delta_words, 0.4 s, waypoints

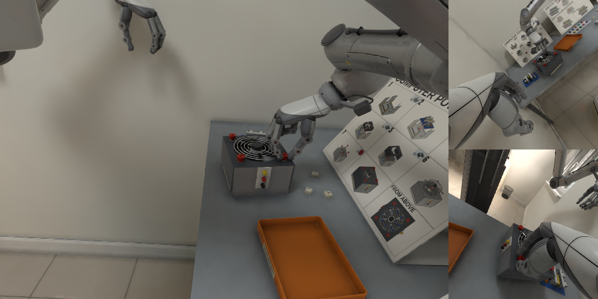R 166 330 566, -4 100 2, -98 -5 18, 9, tips 16 37 134, 25 62 135, 7 64 135, -11 46 61. L -222 168 836, 0 100 0, -100 0 10, 49, tips 13 -18 134, 25 -84 135, 6 -84 135, -11 -84 131. Base. Camera 438, 3 50 86, 100 -7 0

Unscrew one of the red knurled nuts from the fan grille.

R left 1 away 1 tipnear 1 ccw 48 close 9t501509497i499495498m500496499r500499500 L left 1 tipaway 0 open 1t500500500i500500500m500500500r500500500 B500500501
